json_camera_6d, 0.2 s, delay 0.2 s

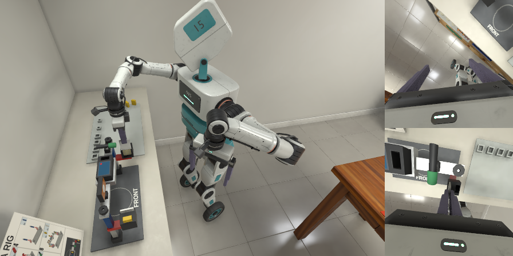R -332 59 990, -5 74 67, -25 -66 71, 5. L 62 174 769, -4 74 67, -88 -35 33, 128. Base. Camera 989, 4 -74 -67
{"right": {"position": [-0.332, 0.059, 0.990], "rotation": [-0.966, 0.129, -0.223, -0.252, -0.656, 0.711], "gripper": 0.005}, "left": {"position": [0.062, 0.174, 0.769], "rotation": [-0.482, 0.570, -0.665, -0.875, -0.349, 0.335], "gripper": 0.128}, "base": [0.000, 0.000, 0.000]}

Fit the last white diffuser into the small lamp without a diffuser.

{"right": {"position": [-0.333, 0.067, 0.997], "rotation": [-0.966, 0.129, -0.222, -0.251, -0.656, 0.712], "gripper": 0.000}, "left": {"position": [0.062, 0.174, 0.769], "rotation": [-0.482, 0.570, -0.665, -0.875, -0.349, 0.335], "gripper": 0.128}, "base": [0.000, 0.000, 0.000]}
